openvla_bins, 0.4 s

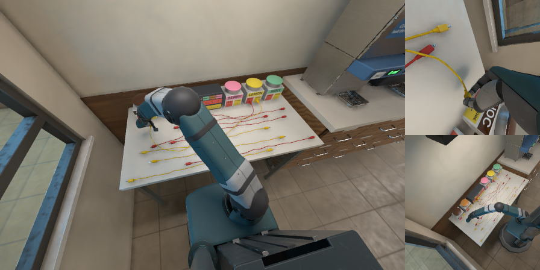R -330 -66 853, 18 -1 98, -95 27 18, 1, tips 16 35 124, 16 57 125, 7 45 63. Base. Head -12 55. Camera 733, 0 -57 -82

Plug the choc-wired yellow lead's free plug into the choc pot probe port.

101 120 162 129 132 105 0 128 128 128 128 128 128 128 128 128 128 128 128 128 128
